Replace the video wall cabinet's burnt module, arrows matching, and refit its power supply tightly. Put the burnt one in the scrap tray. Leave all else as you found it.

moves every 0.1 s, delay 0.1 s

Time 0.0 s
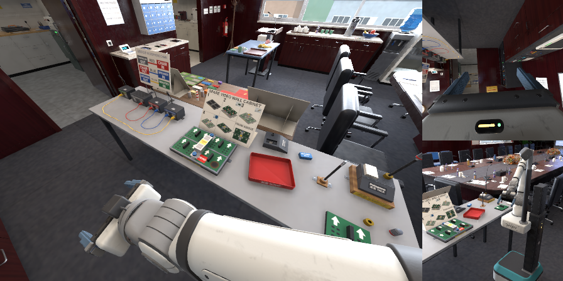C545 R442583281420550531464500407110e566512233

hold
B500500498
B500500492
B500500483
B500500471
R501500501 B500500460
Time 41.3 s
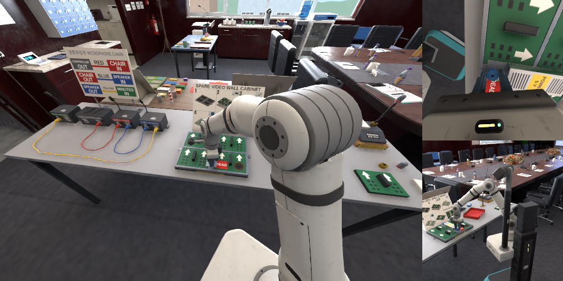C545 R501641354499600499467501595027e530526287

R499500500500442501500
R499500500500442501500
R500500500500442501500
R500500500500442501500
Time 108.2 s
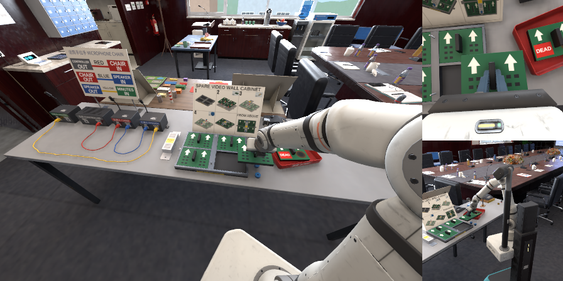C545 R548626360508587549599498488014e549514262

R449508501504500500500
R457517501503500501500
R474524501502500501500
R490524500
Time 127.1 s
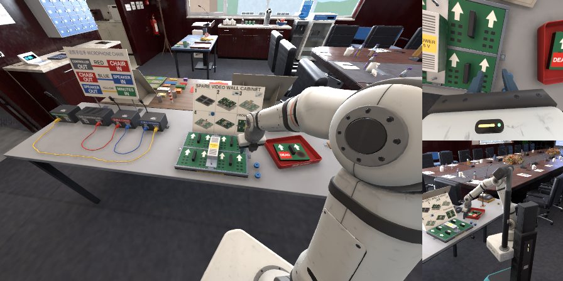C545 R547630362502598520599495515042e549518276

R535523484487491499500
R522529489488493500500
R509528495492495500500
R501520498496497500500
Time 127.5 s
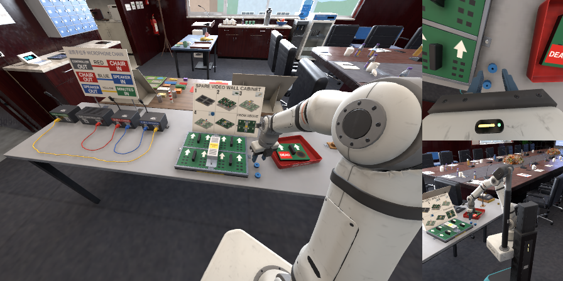C545 R560639355500600503596499527042e554521282

R500512500498498500500
R500505500499499500500
hold
R500500499
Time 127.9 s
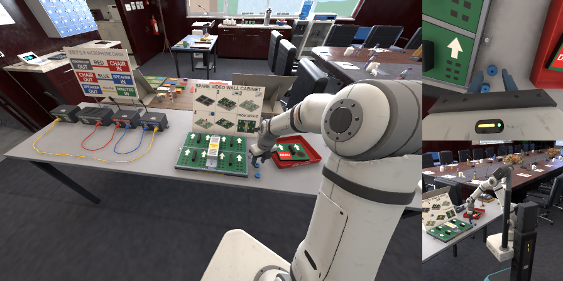C545 R560644355500600500596500529042e555523287

hold
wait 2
R500500500
R500502500
R500505500
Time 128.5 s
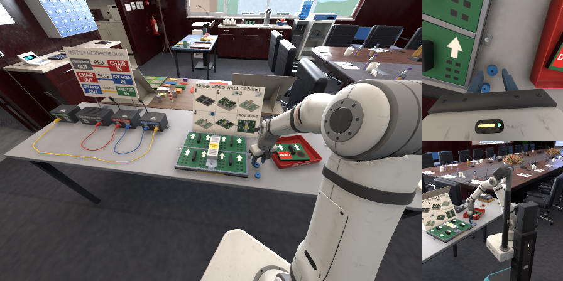C545 R560645355500600500596500529042e555523287

R500506500
R500506500499499500500
R500505500
R500505500
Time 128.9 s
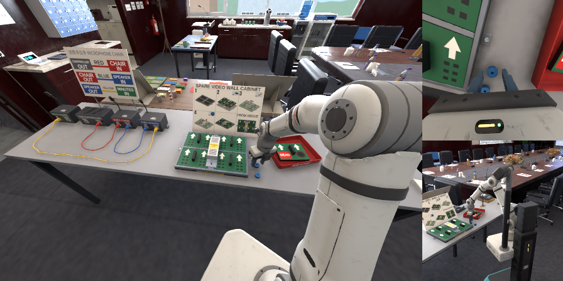C545 R560647355500600499595500530042e555524289

R500505499
R500506500
R500506500
R500505500
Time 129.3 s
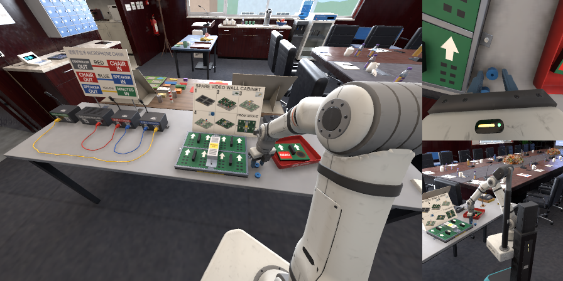C545 R560650355500600499595500530042e555525290

hold
hold
R500500500500500500460
R500500500500500500460
R500500500500500500460
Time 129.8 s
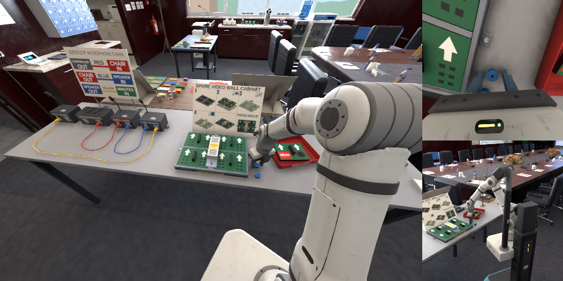C545 R560651355500600499595500530039e555526291

R500499500500500500462
hold
hold
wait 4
R500489500500490499500
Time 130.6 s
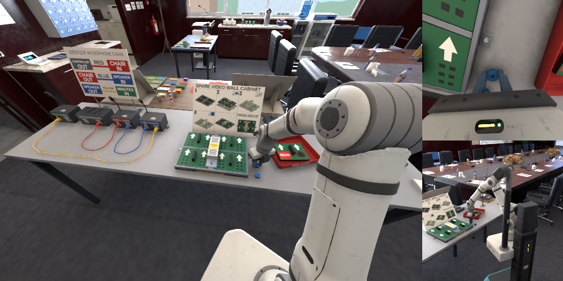C545 R560650355500600499595500530027e555526291

R500476500500480499500
R498463500500469500500
R495456504499460500500
R486462513499454499500
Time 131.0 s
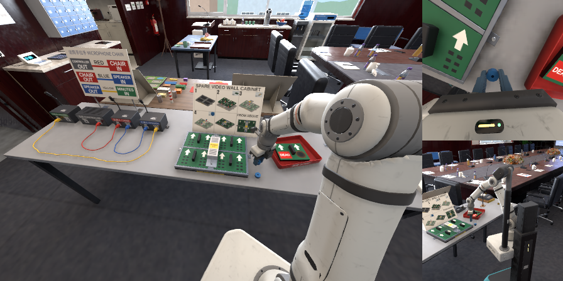C545 R560641355500600500583500555027e555522285

R476474523499451499500
R467488532499452500500
R462497536499454500500
R461501538499455500500
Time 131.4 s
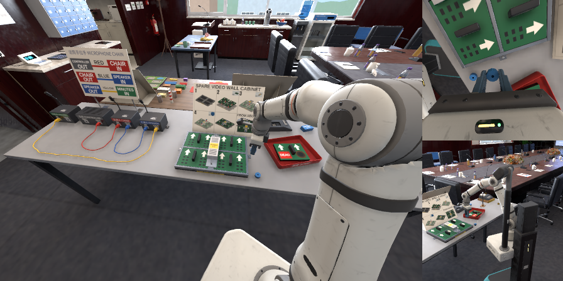C545 R548629366501600499518501598027e549524289

R461501538500455500500
R461500538500455501500
R460500537500456501500
R460500537500456500500
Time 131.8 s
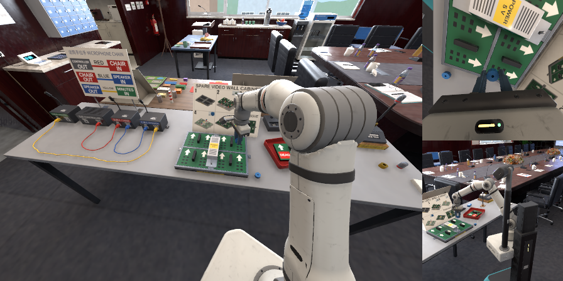C545 R531629383501600499452501588027e541534302

R461501537500455500500
R462503536500454500500
R465506533499456500500
R475513523500462500500
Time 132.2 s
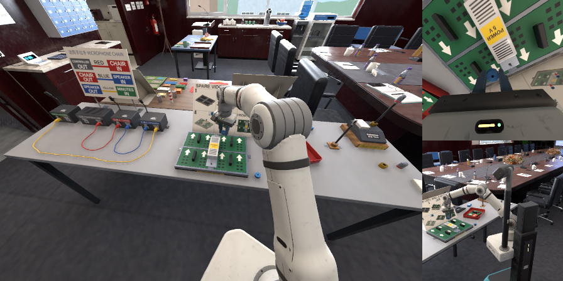C545 R514630399501600499407501538027e533548314

R488519512500470501500
R496515505500481501500
R499509501500490500500
hold
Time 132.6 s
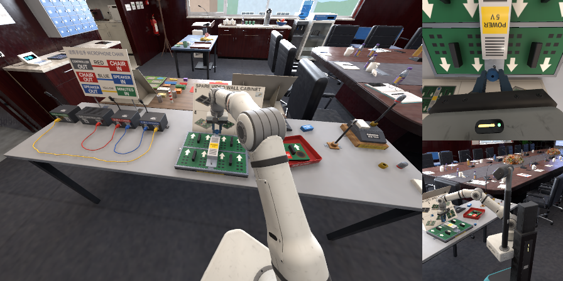C545 R509636404500600499400501502027e531553317

hold
R500500500
hold
hold
hold
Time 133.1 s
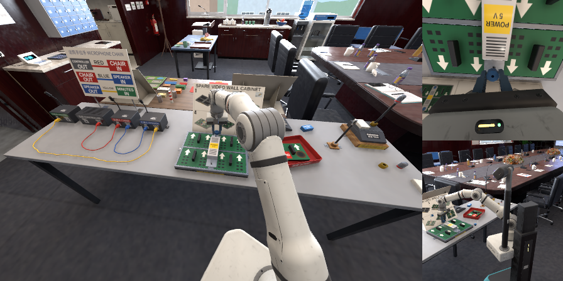C545 R509637404501600499400501499027e531553318

R500501500500500501500
R498502500500499502500
R497504499
R498505499500499501500
R499505500
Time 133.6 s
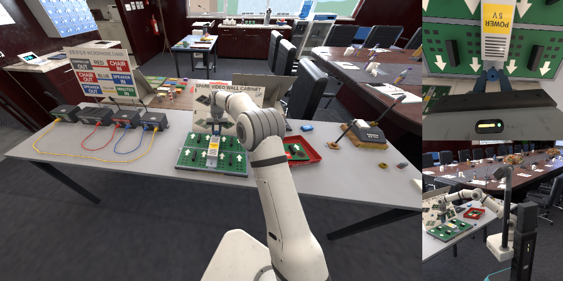C545 R508638403499600499400499498027e531553318

R500504500
R499505500
R500507500
R500505500
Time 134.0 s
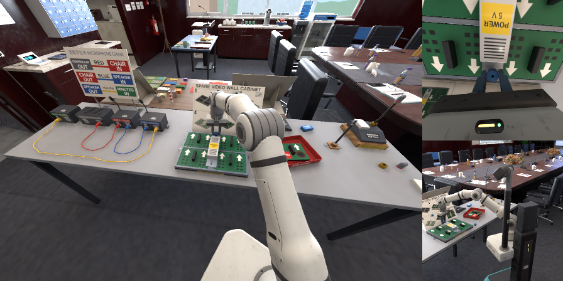C545 R508640403498600499400498497027e531554318

R500504500
R500504500
R500502500
hold
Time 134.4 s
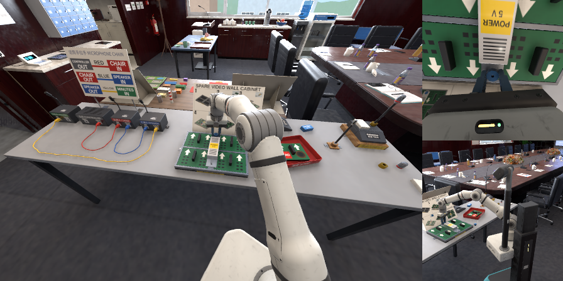C545 R508642403498600499400498497027e531555319

hold
R500502500500525500500
R500502500500550500500
R500502500500559500500
R499502500500559500500
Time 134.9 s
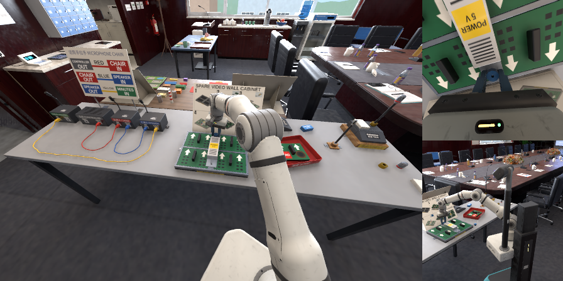C545 R507642403499600500410499543027e531555319

R499502500500560500500
R499502500500560501500
R499502500500560501500
R499502500500560501500
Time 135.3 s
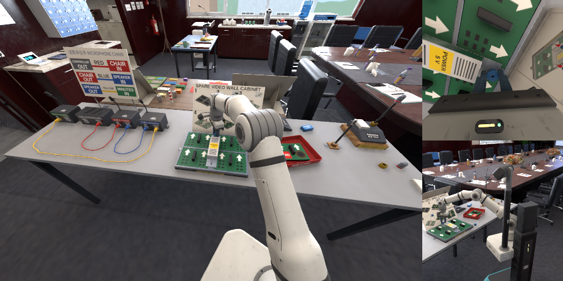C545 R507642403499600500476500597027e530555318

R499502500500560501500
R498502500500560501500
R498502501500560501500
R499502501500560501500
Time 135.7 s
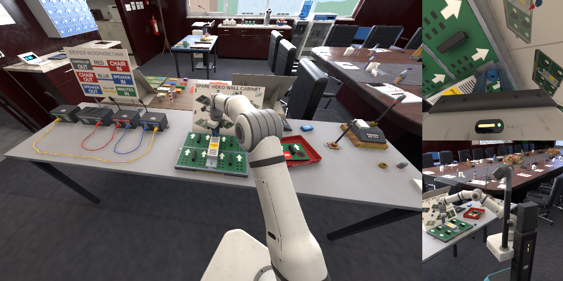C545 R507642404499600500561501579026e530555319

R499502501500560501500
R499502501500560501500
R499502501500560501500
R499502501500560501500
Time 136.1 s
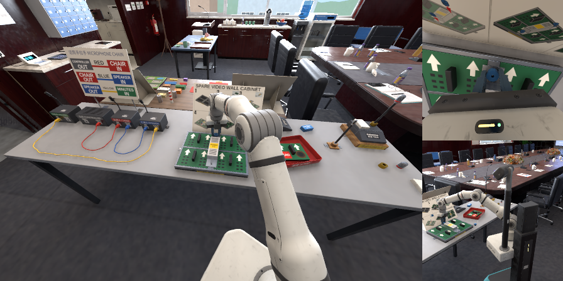C545 R507642404499600499600501491026e530555319

R499502501500560501500
R499502501500560501500
R499502501500560501500
R500502501501560501500
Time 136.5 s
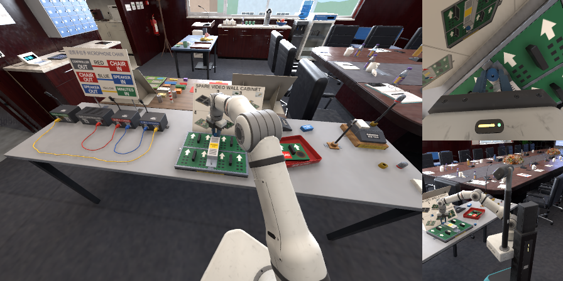C545 R508642404499600498565499424026e530555319

R500502501501560501500
R500502501500560501500
R500502501500560500500
R500502501500560500500
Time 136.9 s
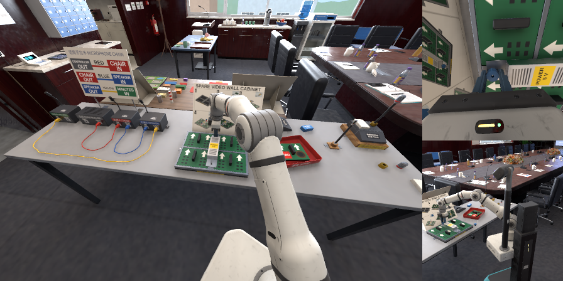C545 R508642404499600498470498404026e530555319

R500502501500560500500
R500502501500556500510
R500502501500536500505
hold
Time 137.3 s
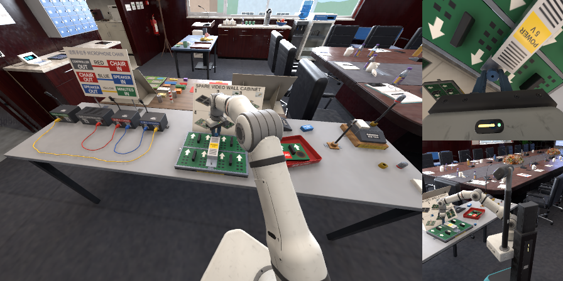C545 R508642404498600499415498447026e531555319

hold
R500499499501496500500
R500499499501476500500
R500499500500453500500
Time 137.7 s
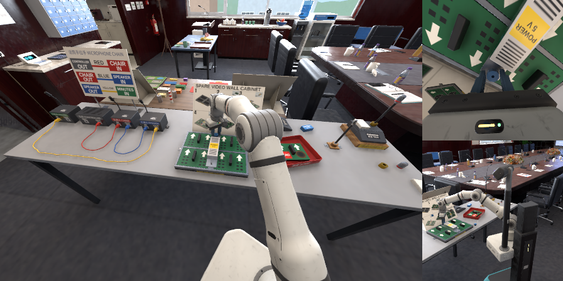C545 R508642403498600499421498439031e531555319

R500500501500443500500
R500500500500441500500
R500499500500441500500
R499499500500441500500
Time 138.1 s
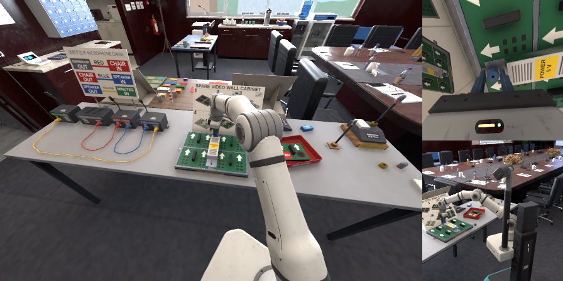C545 R508642404498600499485499401031e531555319

R499500500500440500500
R500500500500440500500
R500500500500441500500
R500500500500441500500
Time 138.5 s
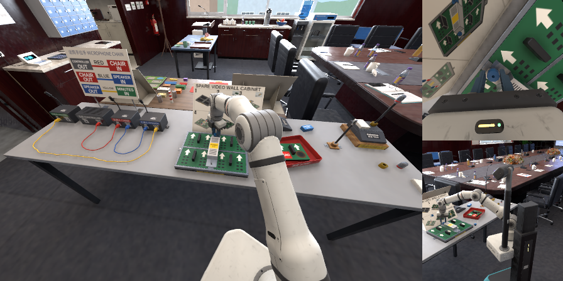C545 R507642404498600499568500427031e530555319

R499499500501441500500
R500499500501441500500
R500499499500440499500
R500500499500440499500
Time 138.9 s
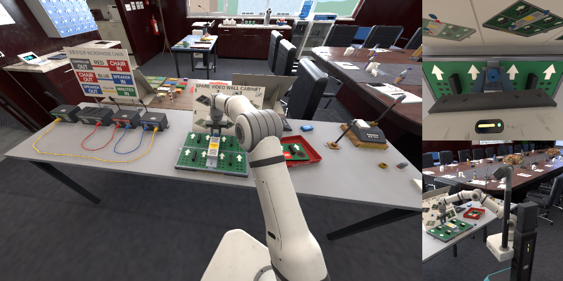C545 R507642404499600499598501518031e530555319

R500500500500441500500
R500499500500441500500
R500499500500441500500
R500500499500441500500
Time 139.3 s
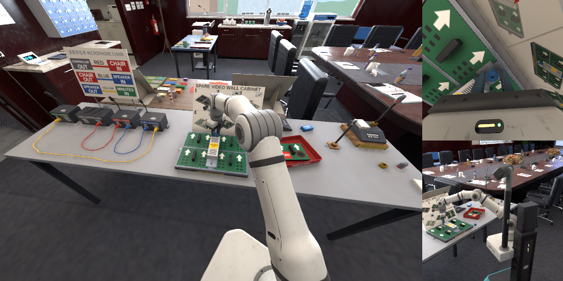C545 R507642404499600499548501588031e530555319

R500500500500441500500
R500499500501441500500
R500499500501440500500
R500499499500440500500
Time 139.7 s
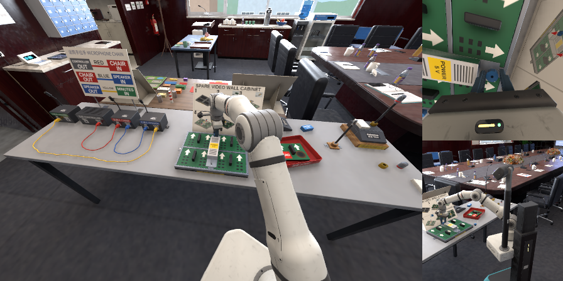C545 R507642403498600499472500596031e530555319

R500500500500441500500
R500500500501441500500
R501499500501441500500
R500499500500445500469
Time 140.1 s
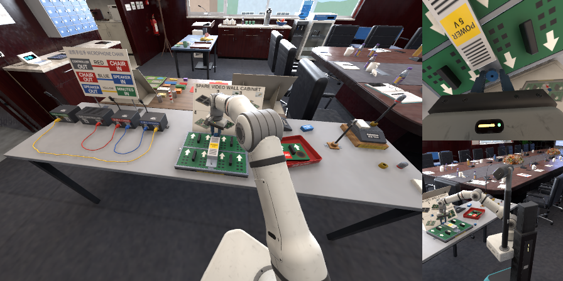C545 R507642404498600499404498528031e531555319

R500500500500465500500
hold
hold
R499500500500500500500
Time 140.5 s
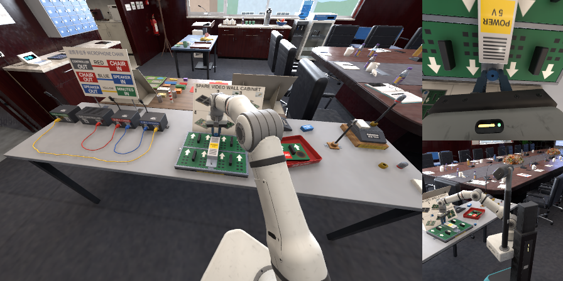C545 R507642404498600499400498497025e530555319

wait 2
R499500500500525500500
R500500500500550500500
R499500500500559500500
R499500500500560500500
